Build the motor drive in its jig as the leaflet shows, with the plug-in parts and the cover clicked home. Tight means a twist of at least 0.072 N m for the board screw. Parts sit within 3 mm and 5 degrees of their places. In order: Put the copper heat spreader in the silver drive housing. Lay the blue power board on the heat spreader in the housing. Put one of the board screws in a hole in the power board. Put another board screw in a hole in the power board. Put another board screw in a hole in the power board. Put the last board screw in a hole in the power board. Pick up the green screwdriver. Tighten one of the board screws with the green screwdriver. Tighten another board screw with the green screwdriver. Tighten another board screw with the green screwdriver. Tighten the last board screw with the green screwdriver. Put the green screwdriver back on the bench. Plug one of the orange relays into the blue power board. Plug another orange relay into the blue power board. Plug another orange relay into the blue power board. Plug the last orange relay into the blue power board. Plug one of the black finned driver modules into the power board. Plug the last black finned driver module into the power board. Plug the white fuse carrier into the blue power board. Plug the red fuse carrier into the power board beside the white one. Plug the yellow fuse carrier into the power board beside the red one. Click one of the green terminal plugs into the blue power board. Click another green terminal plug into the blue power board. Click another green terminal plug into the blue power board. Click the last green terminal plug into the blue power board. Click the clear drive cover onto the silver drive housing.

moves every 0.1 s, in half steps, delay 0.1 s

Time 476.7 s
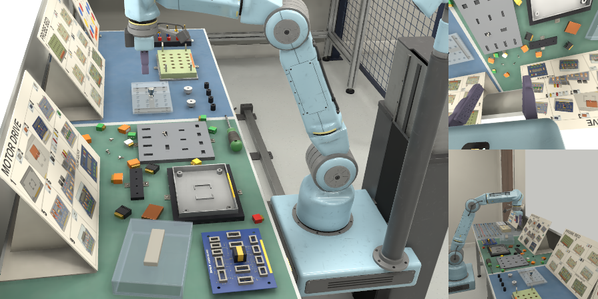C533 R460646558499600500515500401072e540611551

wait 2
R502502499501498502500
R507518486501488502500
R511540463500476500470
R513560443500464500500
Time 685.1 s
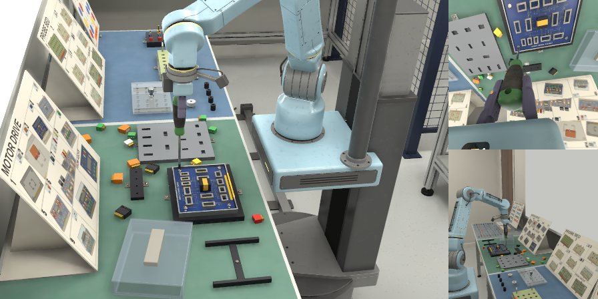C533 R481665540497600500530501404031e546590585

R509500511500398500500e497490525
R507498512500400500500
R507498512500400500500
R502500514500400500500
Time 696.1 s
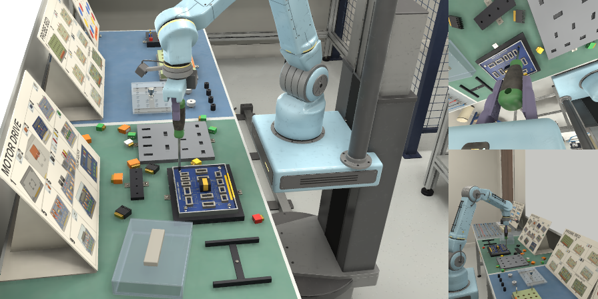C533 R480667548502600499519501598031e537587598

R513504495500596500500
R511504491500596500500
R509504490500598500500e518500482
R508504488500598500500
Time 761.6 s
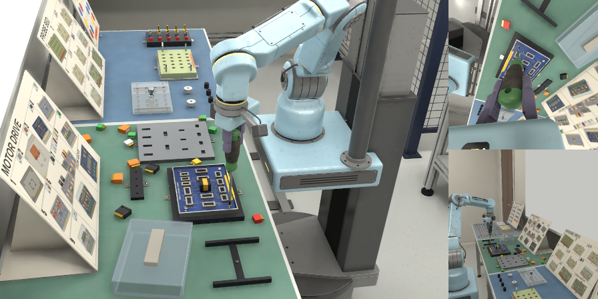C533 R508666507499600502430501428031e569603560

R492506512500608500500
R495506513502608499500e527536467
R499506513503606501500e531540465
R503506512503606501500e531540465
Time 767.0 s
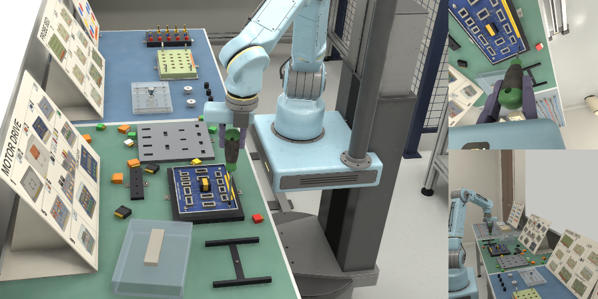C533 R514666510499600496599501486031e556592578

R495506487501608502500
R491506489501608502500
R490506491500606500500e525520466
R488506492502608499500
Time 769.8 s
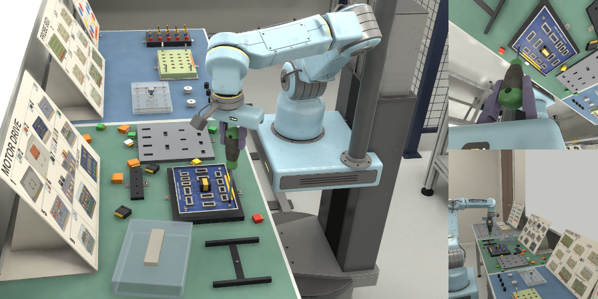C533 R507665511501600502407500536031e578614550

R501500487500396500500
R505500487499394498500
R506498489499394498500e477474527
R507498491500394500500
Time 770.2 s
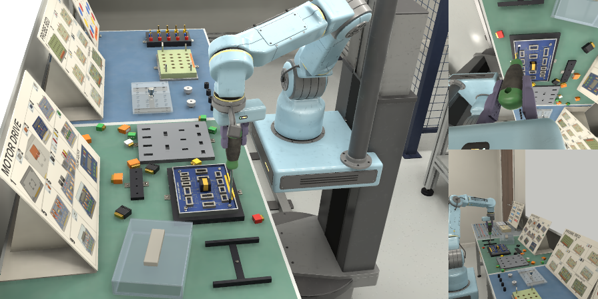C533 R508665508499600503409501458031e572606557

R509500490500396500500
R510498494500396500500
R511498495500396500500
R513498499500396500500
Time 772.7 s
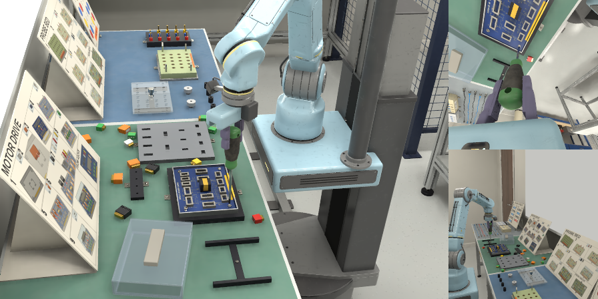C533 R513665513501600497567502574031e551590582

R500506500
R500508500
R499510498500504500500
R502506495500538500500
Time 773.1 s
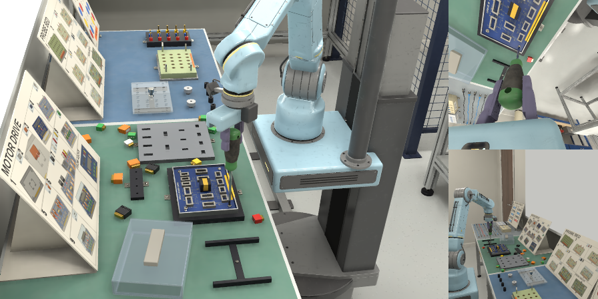C533 R513666513501600497567502574031e551590582

R505504491500578500500
R506504489501596502500
R504504490501600502500
R502504488498604501500e527508480
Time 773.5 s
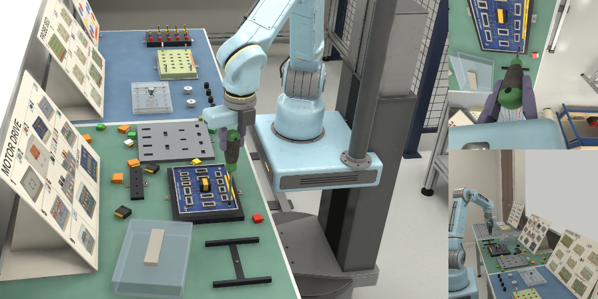C533 R514666512501600497590501544031e553591580

R499504487500606500500e529510475
R496504486501608502500
R495506487501606502500
R491504489501606502500
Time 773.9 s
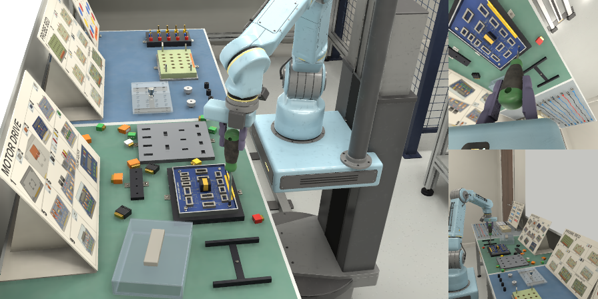C533 R514666509498600497591501459031e559593575

R490504491501608502500
R489504494500608500500e525522466
R487504495500606500500e526524463
R486506497503608501500e524526464
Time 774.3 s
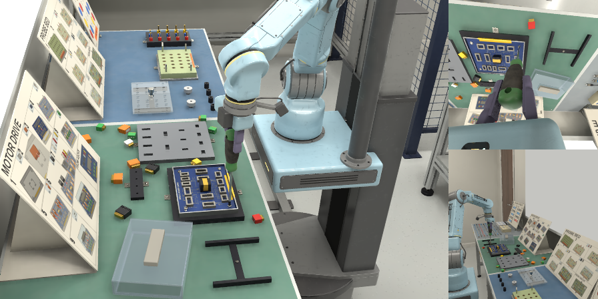C533 R512666507497600499534500406031e563596569

R486506502503608501500e523524467
R486506504501606502500e522524469
R487506505503606501500e524528469
R490506508503608501500e525530466
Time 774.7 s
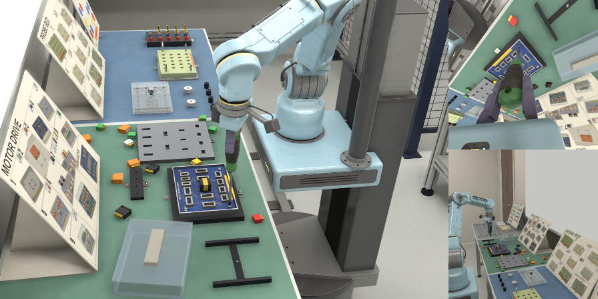C533 R509666507498600501456500410031e567601563

R491506510503608501500e526530468
R494506511503608501500e526530470
R495506513502606499500e526532470
R499506513500606500500e530536468
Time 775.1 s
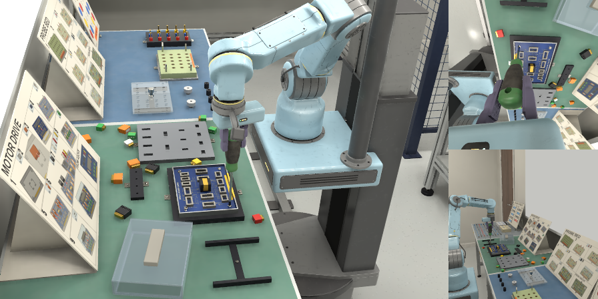C533 R507666508500600502408501460031e572607556

R504506514503606501500
R505506513503608501500
R507506512502606499500
R505504507502576499500
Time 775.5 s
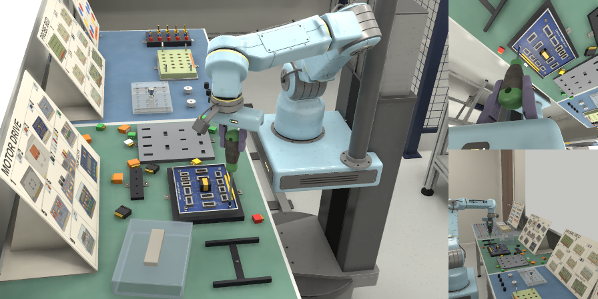C533 R507666511502600502407501538031e578615550

R503504501501530502500
hold
R500504500
hold
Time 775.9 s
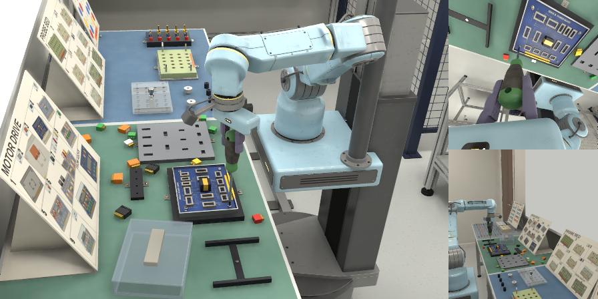C533 R508666512503600501432501573031e581619547

R500498500500496500500
R499488498500490500500
R499486498500476500500
R497492497500462500500
R495498493500438500500
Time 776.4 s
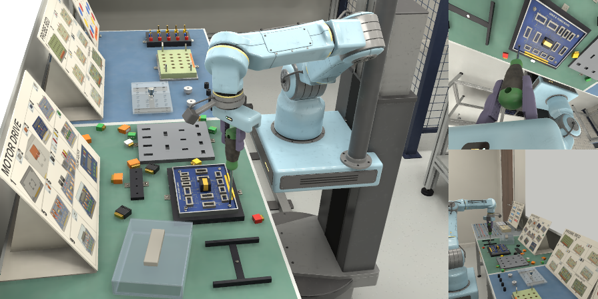C533 R508665512502600501426501567031e580617548

R496500491500412500500
R499498487500400500500
R499498487500398500500
R504498488500396500500e477472527
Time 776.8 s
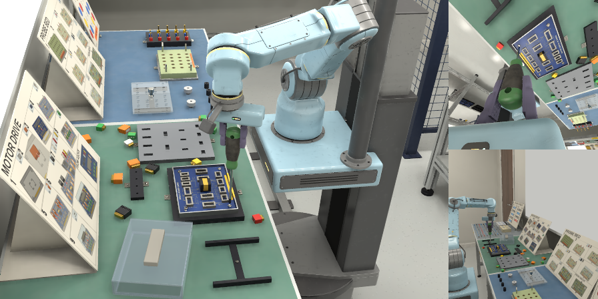C533 R507665511501600502403501522031e575610554

R504498490499398498500e479476524
R508500488499396498500
R507500491500396500500
R510500494500394500500
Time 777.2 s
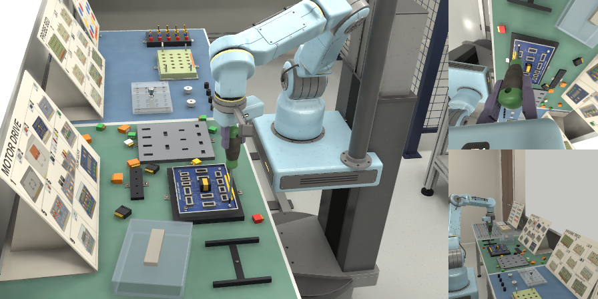C533 R508665508499600502421501438031e570604560

R511498495500394500500
R512498497500398500500
R515500500500396500500e485482528
R514500503500396500500e485482528
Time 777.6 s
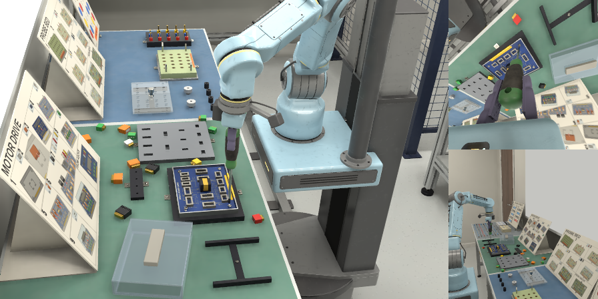C533 R510665507497600501489501401031e565598566

R510498504500398500500e483482527
R509498507500394500500
R510500509500396500500
R506500510500396500500
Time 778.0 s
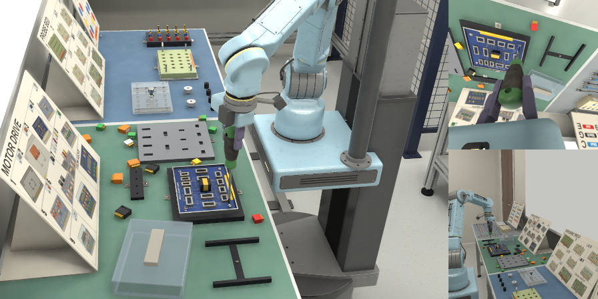C533 R513665508497600499564501423031e561594572

R503500512500398500500
R503498512500396500500
R501498513498396501500e483490522
R497500514500398500500e485494517
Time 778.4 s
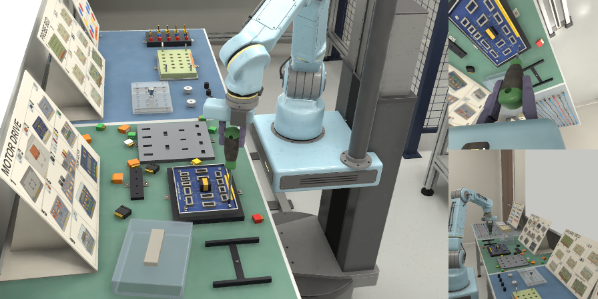C533 R514665510499600497600501492031e555592578

R496500510500400500500e482496514
R495498509500412500500
R494498507500434500500
R497500503500458500500
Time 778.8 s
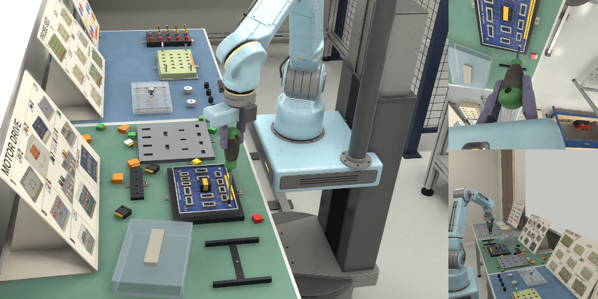C533 R513665512500600497579501561031e552590581

hold
hold
hold
hold
R500502500
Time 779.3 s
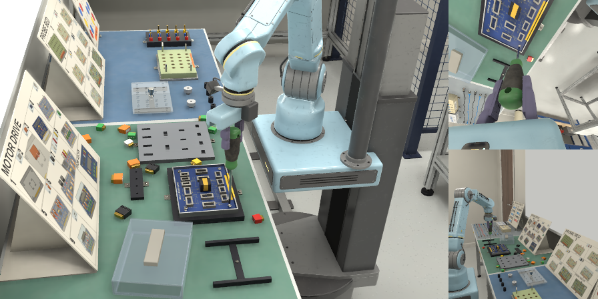C533 R513665513501600497567501574031e551590582

R500504500
R500508500
R500510500
R500510500500506500500
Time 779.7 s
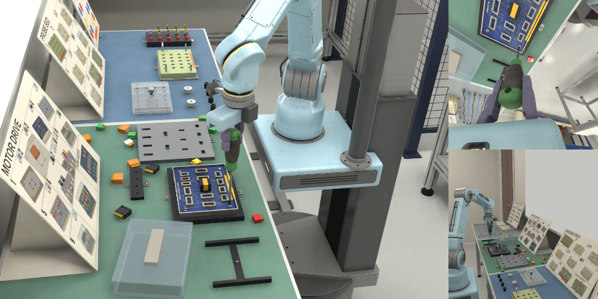C533 R513666513501600497567501574031e550591582

R503506497500540500500
R506504493500580500500
R506504489500598500500
R504504488500602500500e527506480
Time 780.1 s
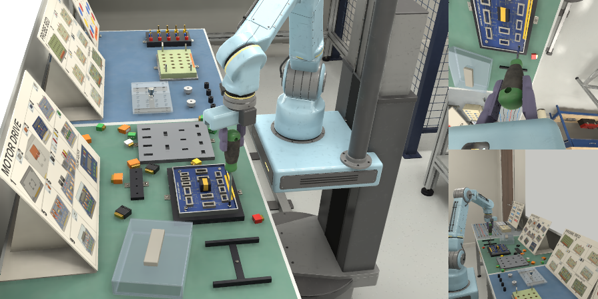C533 R514667512500600497591501542031e552591581

R501504487500602500500e529510477
R501504487501604502500
R496504486501606502500
R493504488501606502500
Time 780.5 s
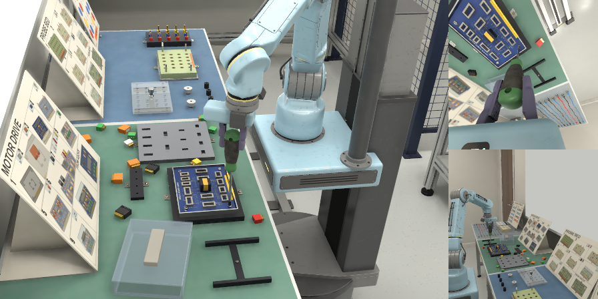C533 R514667510498600497597501476031e557592576

R491504489500606500500
R490504491501606502500e526518468
R489506494501608502500e529520464
R488506496501608502500e525522466
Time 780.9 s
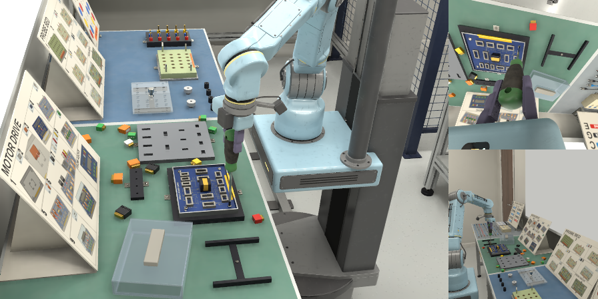C533 R512667507497600499541500409031e562596571

R487506499503606501500e521524467
R487506499503606501500e521526467
R486506504503606501500e523526467
R488506507503606501500e523526467
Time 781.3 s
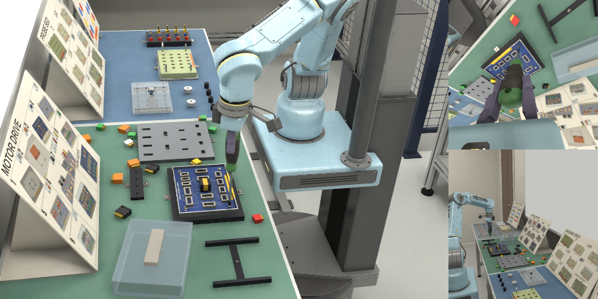C533 R510667507497600501472500404031e566600564

R490506508503606501500e526526470
R491506510503606501500e526530470
R494506511503606501500e526532470
R496506512503606501500e528534469
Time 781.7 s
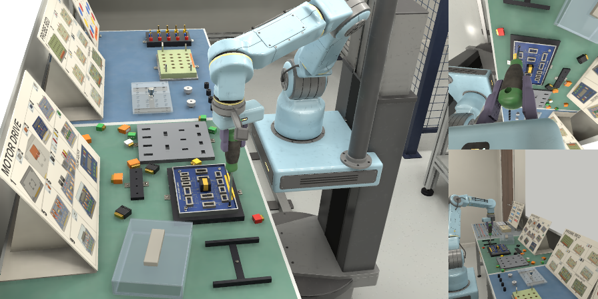C533 R507667508500600502407501462031e571606558

R499506513501606502500e530536468
R502506514503606501500e532538467
R505506513503606501500e532542467
R506504510503602501500e532546467
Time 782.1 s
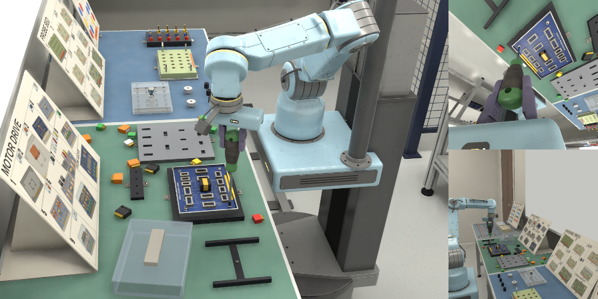C533 R507667511502600501408502540031e577613551

R507504506503570501500
R503504503501530502500
hold
hold
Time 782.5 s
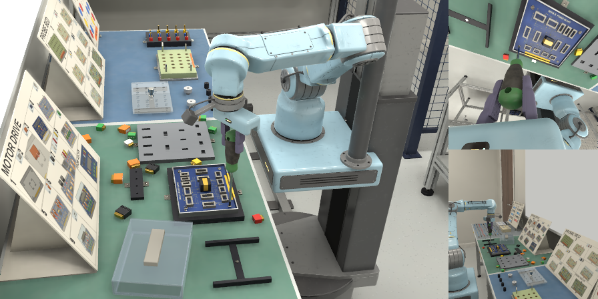C533 R508667513502600500433501574031e581619547

R499496498502492499500
R499486498500484500500
R499486498500472500500
R498494496500456500500
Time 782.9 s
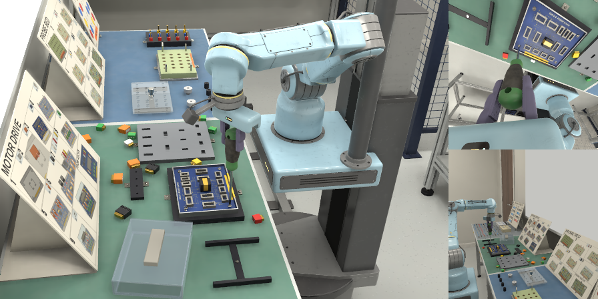C533 R508665512502600501427501568031e580617548

R496500491500428500500
R495500489500406500500
R497498488500398500500
R501498487500396500500
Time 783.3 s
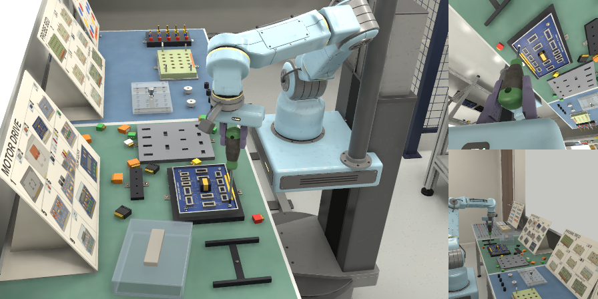C533 R507665511501600502403501525031e576611553

R504498488500394500500
R504500490500396500500e478474524
R507500491499398498500e479478524
R511500491499394498500
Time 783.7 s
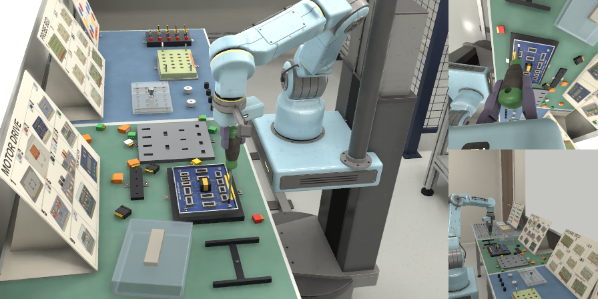C533 R508665508498600502420500440031e570604559

R510498494500394500500
R511498495500398500500
R513500499500398500500
R512500502500394500500e485480528
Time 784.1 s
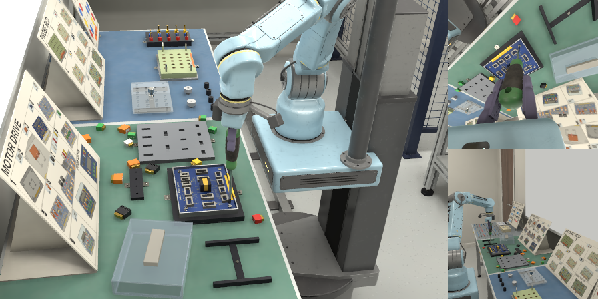C533 R510665507497600501487500401031e565599565

R512498504500396500500
R512500504500398500500
R508498508500418500500
R506498504500442500500
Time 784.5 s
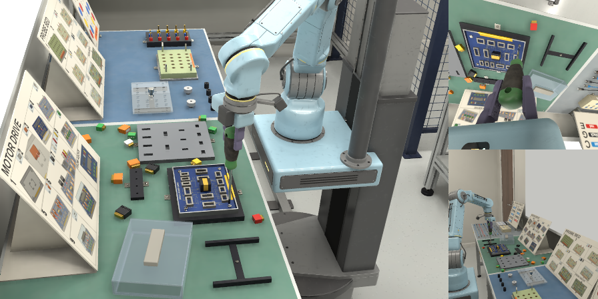C533 R513665508497600499560501420031e561595571

R503500503500468500500
R501502502
R500504500
R499508498
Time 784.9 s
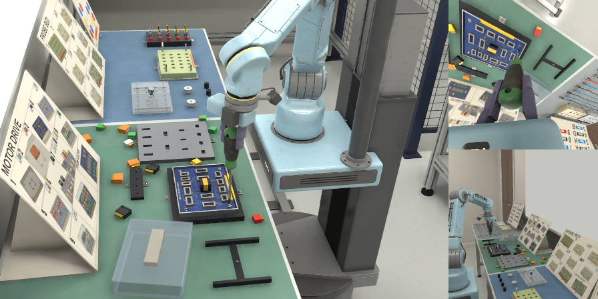C533 R513665508497600498575501434031e559594574

R500508500
R500508500500506500500
R497506497501532502500
R493504494501560502500
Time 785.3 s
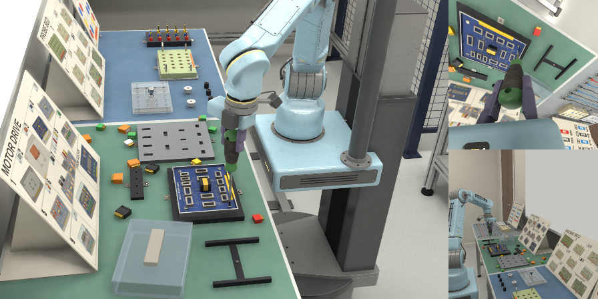C533 R513667508497600498574500432031e559594573

R491504495501574502500e521516476
R490504498501578502500e522518474
R490504498501578502500e520516475
R491504499501574502500
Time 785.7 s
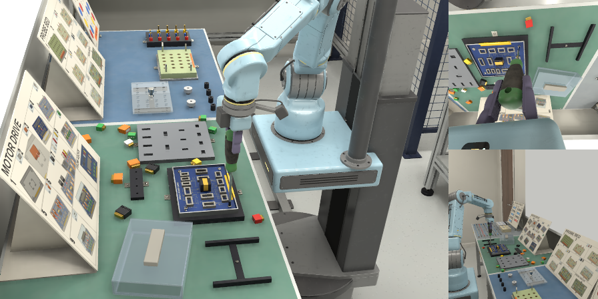C533 R512667507497600499525500403031e563597569

R493504499503546501500
R496504500503518501500
R498504501
hold
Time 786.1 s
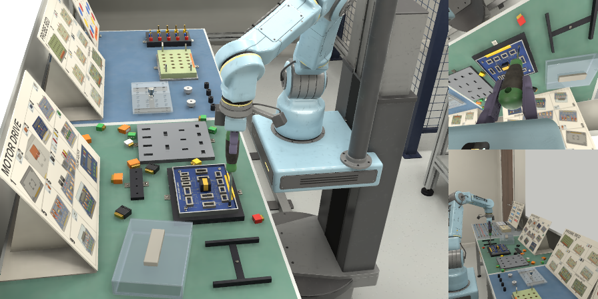C533 R511667506497600500498500400031e565599566

R498504501501508502500
R494504502501532502500
R493504503501554502500
R494504500503542501500
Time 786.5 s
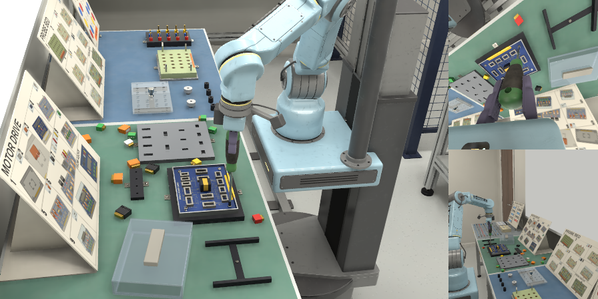C533 R510667507497600500488500401031e565599566

R498504501503518501500
R498504501
hold
hold
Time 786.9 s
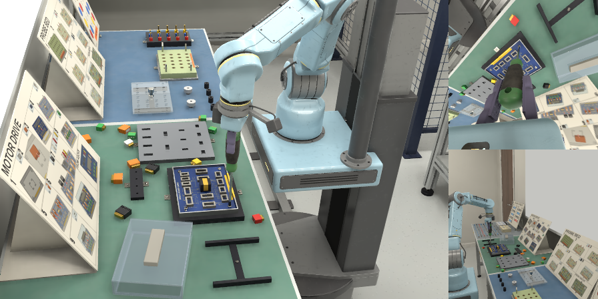C533 R510667507497600501471500404031e566600564

R501502502501494502500
R501498502501486502500
R500486500502484499500
R500476500502480499500
